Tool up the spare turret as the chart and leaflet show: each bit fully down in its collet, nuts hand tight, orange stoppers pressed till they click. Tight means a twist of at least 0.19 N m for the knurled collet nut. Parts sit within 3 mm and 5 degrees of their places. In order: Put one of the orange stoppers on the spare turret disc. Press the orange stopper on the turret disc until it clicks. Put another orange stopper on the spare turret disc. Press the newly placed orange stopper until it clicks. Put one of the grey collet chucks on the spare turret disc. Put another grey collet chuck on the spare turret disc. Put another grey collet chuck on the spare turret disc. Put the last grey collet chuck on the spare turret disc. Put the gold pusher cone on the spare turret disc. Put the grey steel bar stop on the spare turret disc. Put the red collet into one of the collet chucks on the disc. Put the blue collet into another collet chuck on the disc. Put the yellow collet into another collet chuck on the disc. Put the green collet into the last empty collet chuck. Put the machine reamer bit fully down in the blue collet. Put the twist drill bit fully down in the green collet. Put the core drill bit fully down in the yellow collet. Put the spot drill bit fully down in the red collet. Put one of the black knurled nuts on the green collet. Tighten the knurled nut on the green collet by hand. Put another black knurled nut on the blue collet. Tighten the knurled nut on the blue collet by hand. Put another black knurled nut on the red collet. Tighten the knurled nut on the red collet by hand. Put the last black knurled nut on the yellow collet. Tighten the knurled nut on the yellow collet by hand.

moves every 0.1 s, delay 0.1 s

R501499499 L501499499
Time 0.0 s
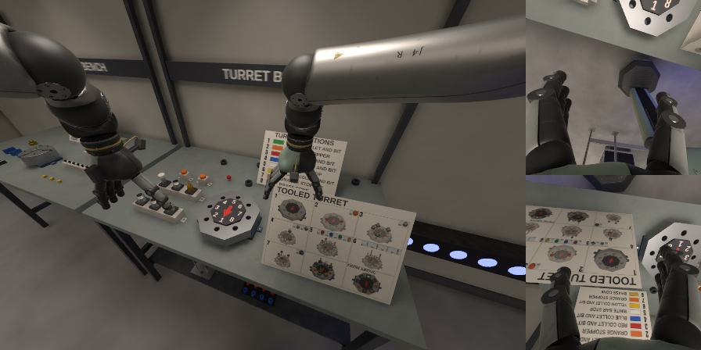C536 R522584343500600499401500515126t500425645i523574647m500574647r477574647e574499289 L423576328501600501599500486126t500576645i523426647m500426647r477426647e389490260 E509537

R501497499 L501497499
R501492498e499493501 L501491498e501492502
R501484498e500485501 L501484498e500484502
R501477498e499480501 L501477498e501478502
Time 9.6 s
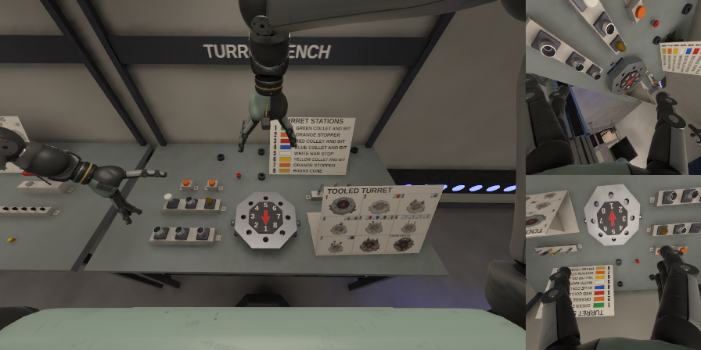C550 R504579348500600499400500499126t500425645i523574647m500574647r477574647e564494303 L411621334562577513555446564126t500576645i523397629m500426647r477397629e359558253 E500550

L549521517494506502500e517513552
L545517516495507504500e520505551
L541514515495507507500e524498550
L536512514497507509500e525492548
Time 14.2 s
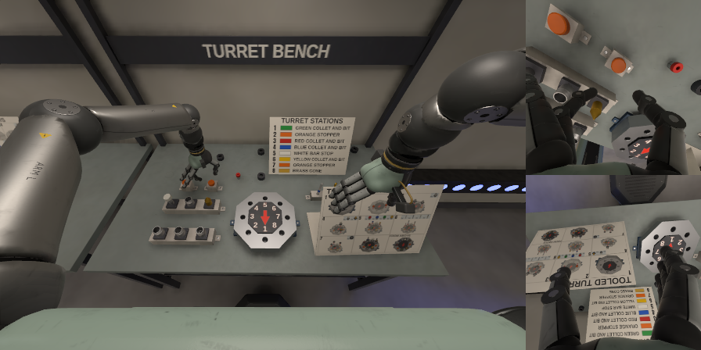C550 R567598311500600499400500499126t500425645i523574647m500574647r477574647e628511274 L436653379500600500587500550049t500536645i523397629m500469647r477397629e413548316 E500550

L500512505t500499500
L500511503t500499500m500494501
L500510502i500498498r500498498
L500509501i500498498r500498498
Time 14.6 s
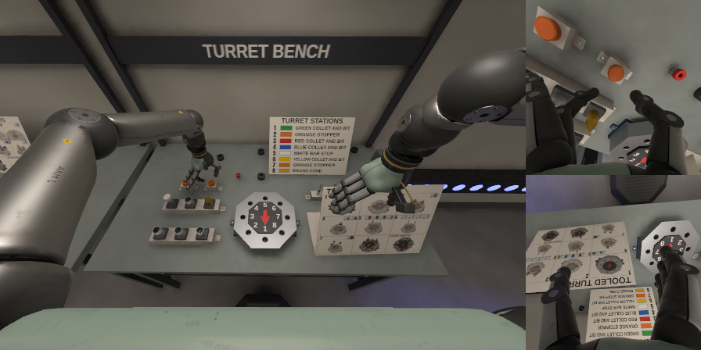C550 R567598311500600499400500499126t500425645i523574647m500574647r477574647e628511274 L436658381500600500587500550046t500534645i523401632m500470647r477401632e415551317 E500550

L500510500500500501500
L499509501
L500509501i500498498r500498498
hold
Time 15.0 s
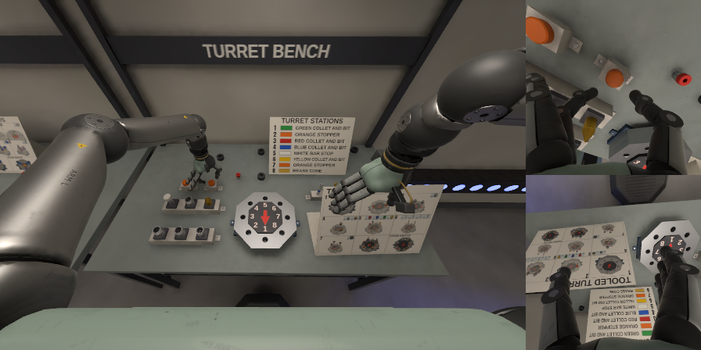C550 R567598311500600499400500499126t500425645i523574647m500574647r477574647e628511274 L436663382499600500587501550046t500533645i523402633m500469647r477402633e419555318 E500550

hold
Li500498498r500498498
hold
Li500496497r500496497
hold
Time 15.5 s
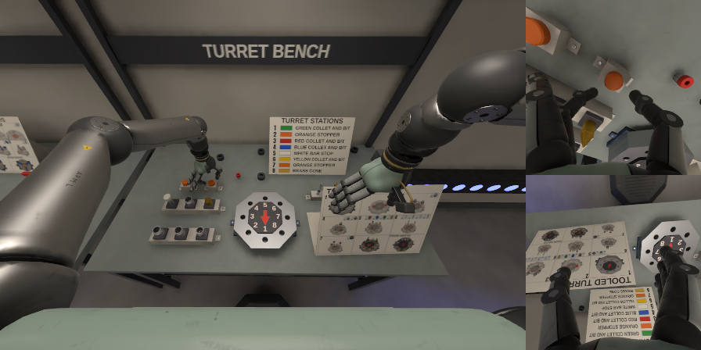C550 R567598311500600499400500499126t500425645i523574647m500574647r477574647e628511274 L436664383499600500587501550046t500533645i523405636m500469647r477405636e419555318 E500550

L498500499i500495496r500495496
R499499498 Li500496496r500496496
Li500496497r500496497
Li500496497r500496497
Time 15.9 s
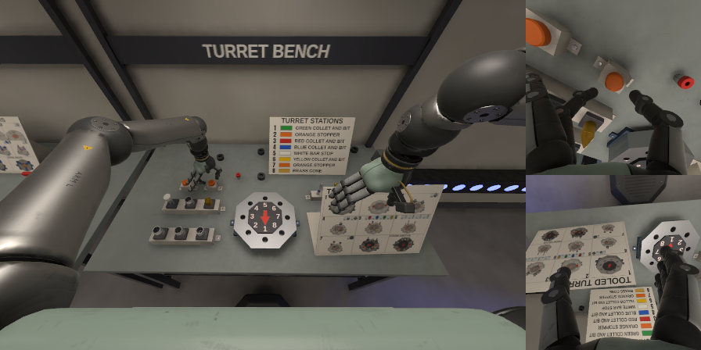C550 R567598311500600499400500499126t500425645i523574647m500574647r477574647e628511274 L436664383499600500587501550046t500533645i523400632m500469647r477400632e419556318 E500550

hold
Li500499499r500499499
L498502500m500501500
L497508503t500495499m500508498
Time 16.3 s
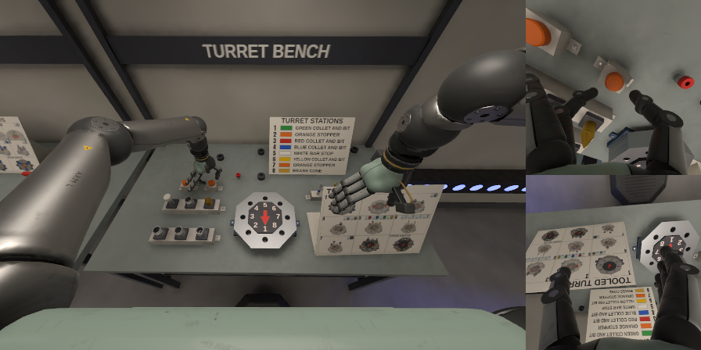C550 R567598311500600499400500499126t500425645i523574647m500574647r477574647e628511274 L436664383499600500587501550046t500533645i523399630m500469647r477399630e419556318 E500550

L497512503501500499500t500499500m500502500e508518502
L499514500t500497500m500504500
L499510499t500499501i500498498m500497501r500498498
L500504499
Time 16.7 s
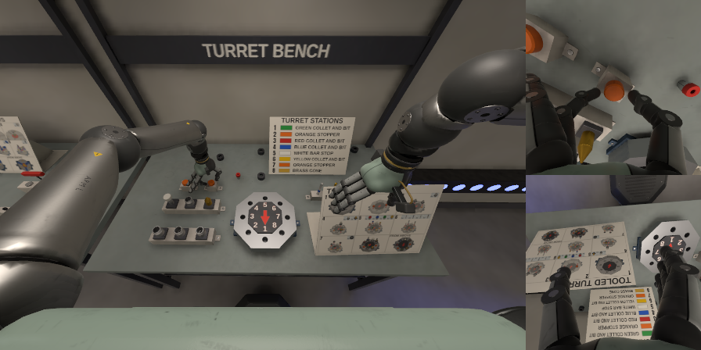C550 R567598311500600499400500499126t500425645i523574647m500574647r477574647e628511274 L435669384500600500587500550040t500531645i523399631m500473646r477399631e421561318 E500550

hold
R500499498 Li500497497m500499500r500497497
hold
Lt500496500i500498498m500504500r500498498
R499499499 Lt500492500m500507500
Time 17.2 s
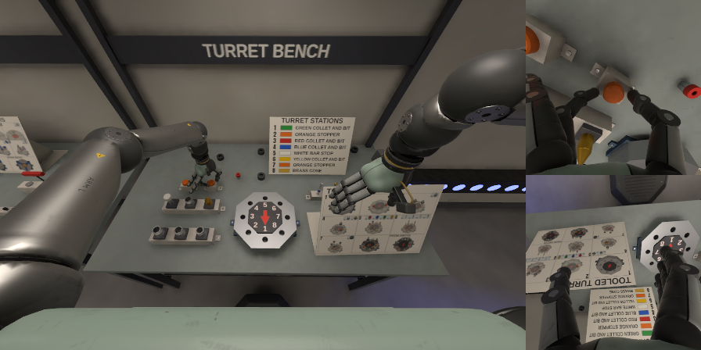C550 R567598311500600499400500499126t500425645i523574647m500574647r477574647e628511274 L435670384500600501587500550041t500530645i523399631m500471647r477399631e421562318 E500550

Lt500489500m500510500
Lt500494500m500507500
Lt500498500m500501500
Lt500487495i500499499m500520492r500499499
Lt500475488i500502501m500537480r500502501
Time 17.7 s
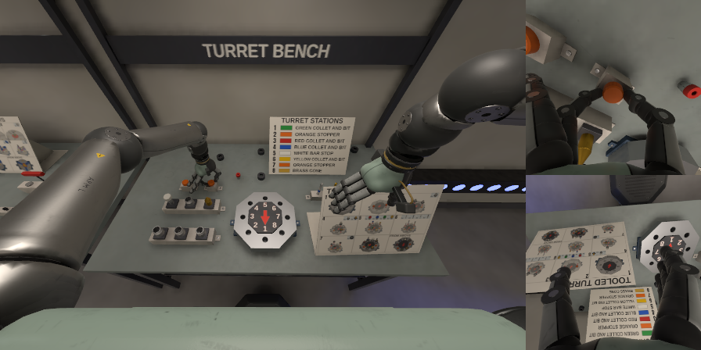C550 R567598311500600499400500499126t500425645i523574647m500574647r477574647e628511274 L435670384500600501587500550028t500523646i523400632m500477647r477400632e421561318 E500550

Lt500466481i500505504m500547469r500505504
Lt500468482i500506504m500546470r500506504
Lt500468483i500504503m500547470r500504503
Lt500469484i500502502r500502502
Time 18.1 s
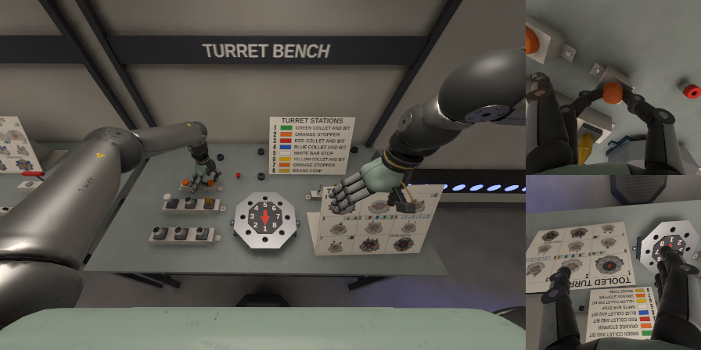C550 R567598311500600499400500499126t500425645i523574647m500574647r477574647e628511274 L435670384500600501587500550024t500520644i523408638m500479646r477408638e421562318 E500550

hold
hold
L499488498i500501500r500501500
L500476498500499500500i500502501r500502501
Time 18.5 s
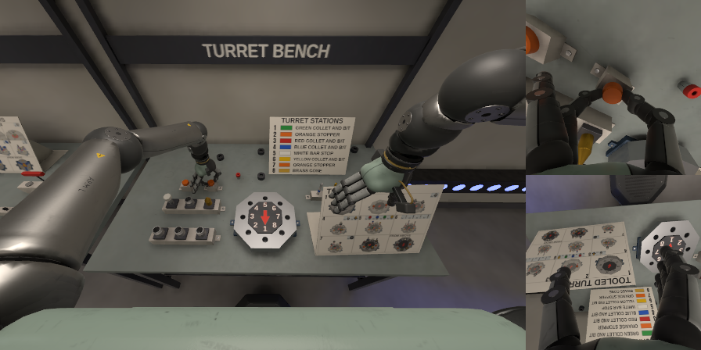C550 R567598311500600499400500499126t500425645i523574647m500574647r477574647e628511274 L435669384500600500587500550024t500520644i523410640m500479646r477410640e421560318 E500550

L506465495500497500500i500504502r500504502
L514462490500495500500i500505503r500505503
L528470483500493500500
L540484476500490500500i500504502r500504502
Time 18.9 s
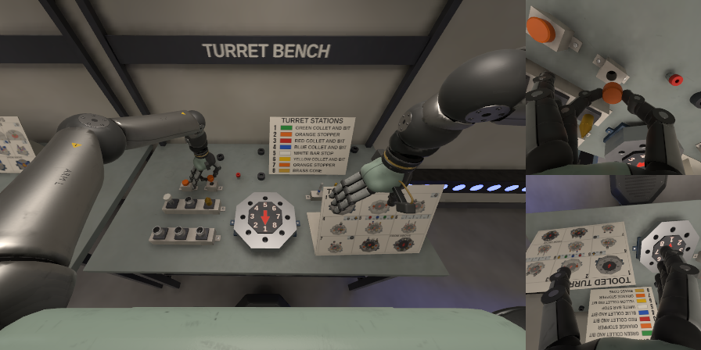C550 R567598311500600499400500499126t500425645i523574647m500574647r477574647e628511274 L439655382500600501584499555024t500520644i523415642m500479646r477415642e415551317 E500550

L547492473500489500500
L547496473499489500500
L548498472499489500500i500502501r500502501
L548499471500488500500
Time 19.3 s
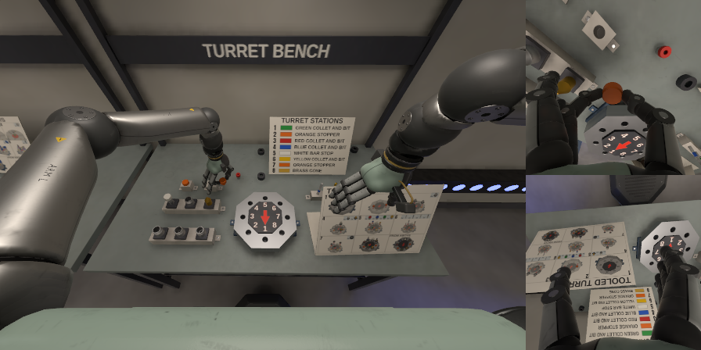C550 R567598311500600499400500499126t500425645i523574647m500574647r477574647e628511274 L460652371500600500573500568024t500520644i523418644m500479646r477418644e418551318 E500550

L548499472500488500500
L548498472500489500500e527500507
L548499472500489500500e530497505
L547499472499489499500e530500505
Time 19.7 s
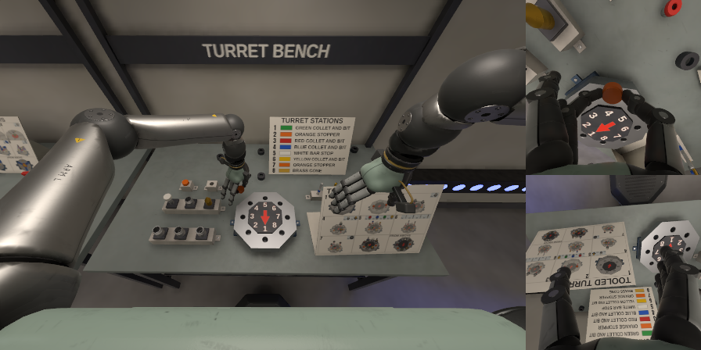C550 R567598311500600499400500499126t500425645i523574647m500574647r477574647e628511274 L479652361500600501562500578024t500520644i523420644m500479646r477420644e425551320 E500550

L548498472499488499500e533501504
L547499472500488500500e537497502
L547500473500489500500
Re499500502 L547500473500489499500e539501499
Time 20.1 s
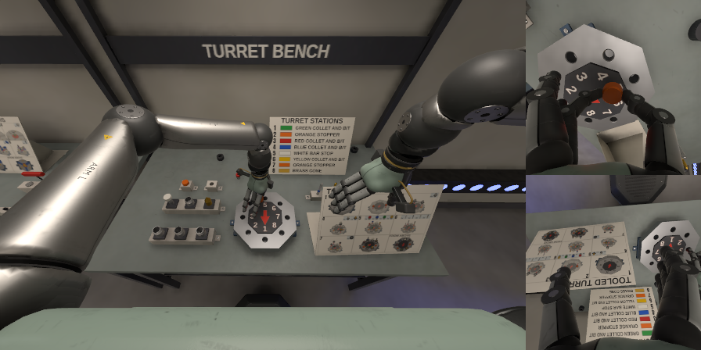C550 R567598311500600499400500499126t500425645i523574647m500574647r477574647e628511274 L502652348499600500546500589024t500520644i523420644m500479646r477420644e443551322 E500550

L546502473500489499500e541499498
L544506474500489500500
L534514479500490500500
L522518485500493500500
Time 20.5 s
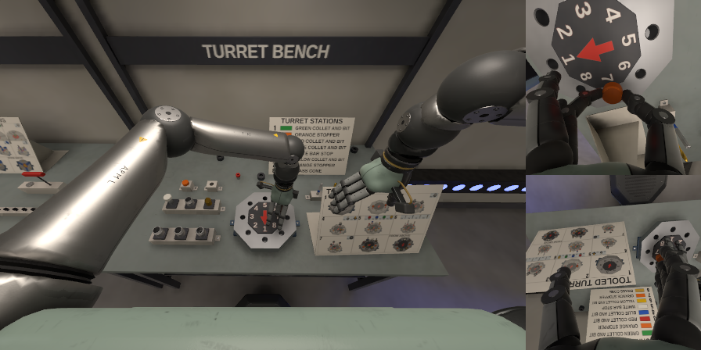C550 R567598311500600499400500499126t500425645i523574647m500574647r477574647e628511274 L522655337500600500530500595024t500520644i523420644m500479646r477420644e459554320 E500550

L510512493
L502504497501499499500
hold
hold
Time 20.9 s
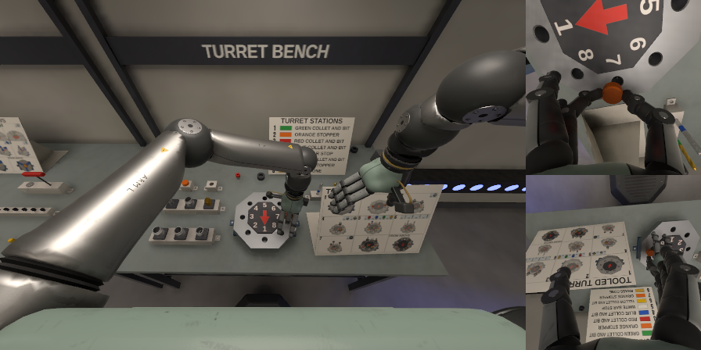C550 R566598311500600499400500499126t500425645i523574647m500574647r477574647e627511274 L526660335500600500526500597024t500520644i523420644m500479646r477420644e462557319 E500550

L499499499
L499500501499500500500
L499501502498500501500
L498502503
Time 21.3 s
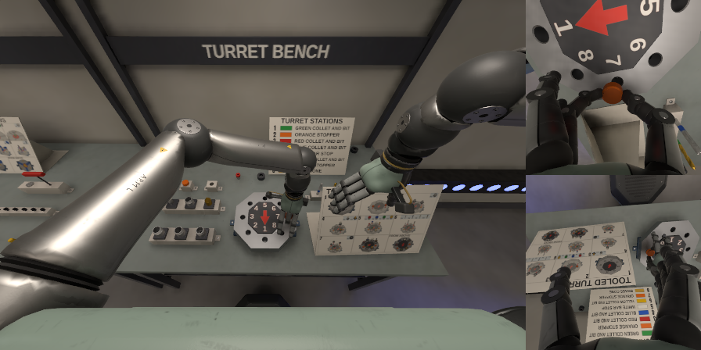C550 R566598311500600499400500499126t500425645i523574647m500574647r477574647e628511274 L527660335500600500526500597024t500520644i523420644m500479646r477420644e462557319 E500550

L498502503499500500500
L497502503499500500500
L497502502499500500500
L498502501
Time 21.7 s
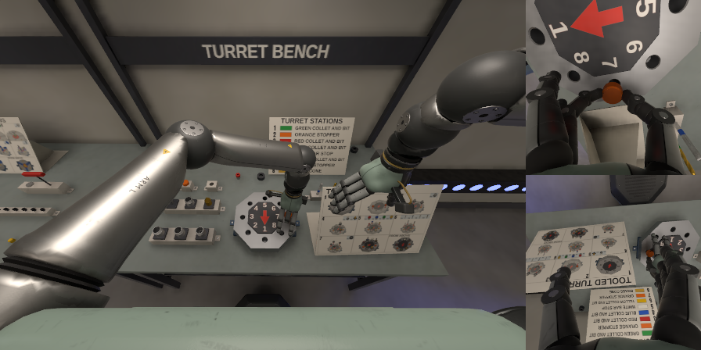C550 R566598311500600499400500499126t500425645i523574647m500574647r477574647e628511274 L526661337499600498526503597024t500520644i523420644m500479646r477420644e463558319 E500550

L499503500
L500504499
L499504499500500500500
L499504499
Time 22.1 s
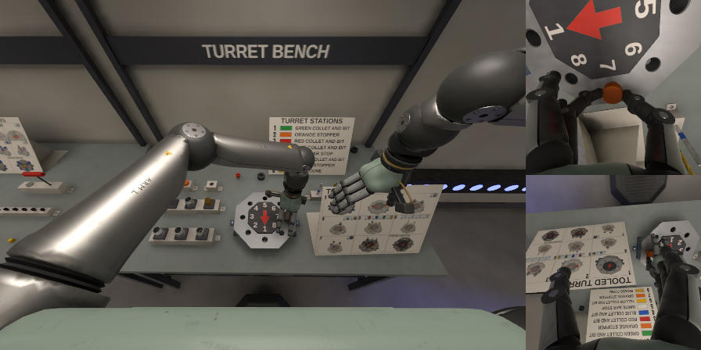C550 R566598311500600499400500499126t500425645i523574647m500574647r477574647e628511274 L526663338499600497526503597024t500520644i523420644m500479646r477420644e463559319 E500550

L499504499
L499505499
L499504499
hold
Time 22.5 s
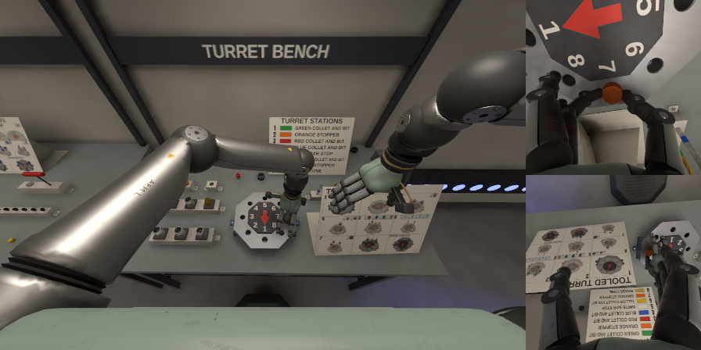C550 R566598311500600499400500499126t500425645i523574647m500574647r477574647e628511274 L526665338499600497526503597024t500520644i523420644m500479646r477420644e464561318 E500550

L498500499
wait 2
Lt500484494m500527489
Lt500499500m500501500
Lt500501500m500500501
L499499499500501500500m500500499
L499498498t500500499m500500499
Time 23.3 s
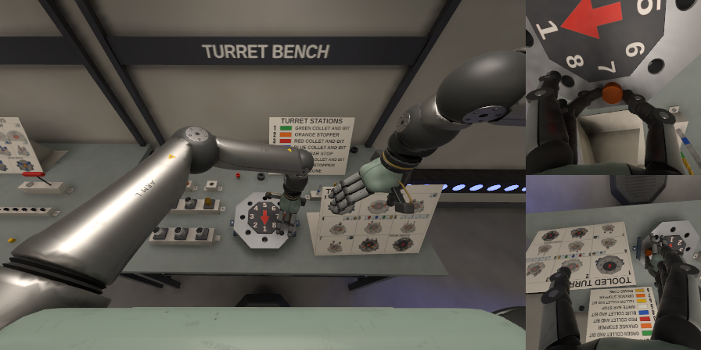C550 R566598311500600499400500499126t500425645i523574647m500574647r477574647e628511275 L526665338499600497526503597028t500522644i523420644m500476647r477420644e464561318 E500550

L499496498t500501499
L499491499t500504500m500497500
L499487499t500504500
L499487499i500499499r500499499
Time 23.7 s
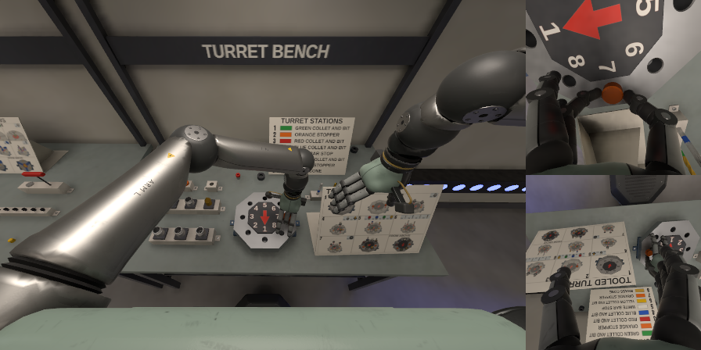C550 R566598311500600499400500499126t500425645i523574647m500574647r477574647e628511274 L526663337499600497526503596032t500525644i523420644m500474646r477420644e463559319 E500550

L499490499i500489493m500499500r500489493
L499494499t500502500i500486492r500486492
Lt500502501i500487491r500487491
Li500488491r500488491
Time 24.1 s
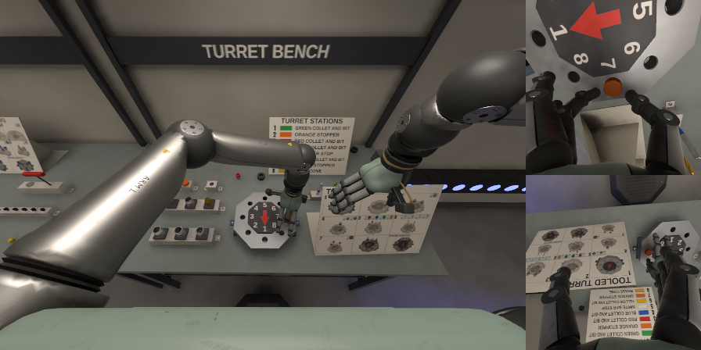C550 R566598311500600499400500499126t500425645i523574647m500574647r477574647e628511274 L526660338499600497526503596036t500527644i523411639m500473646r477411639e463557319 E500550

hold
Lt500499500i500493494m500501500r500493494
L499501498t500495500i500497497m500505500r500497497
L499503497
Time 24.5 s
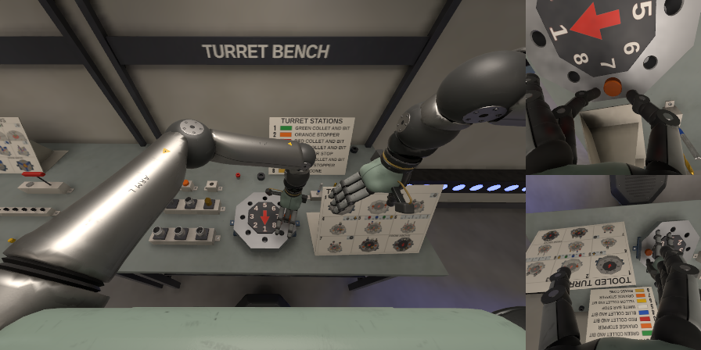C550 R566598311500600499400500499126t500425645i523574647m500574647r477574647e628511274 L526660338499600497526503596037t500528645i523399630m500474646r477399630e463557319 E500550

L499504497t500495500m500505500
L500504497t500495500m500504500
L500504498t500495500m500504500
L499504498t500495500m500504500
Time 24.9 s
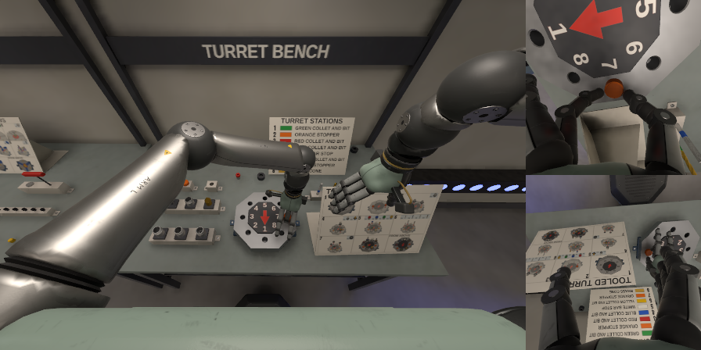C550 R566598311500600499400500499126t500425645i523574647m500574647r477574647e628511274 L526662337499600497526503596025t500522645i523398629m500480646r477398629e463559319 E500550

L499505499t500495500m500504500
L499505499t500501500m500504500
L498507498t500495498i500500501m500508497r500500501
L498509498i500501502m500509497r500501502
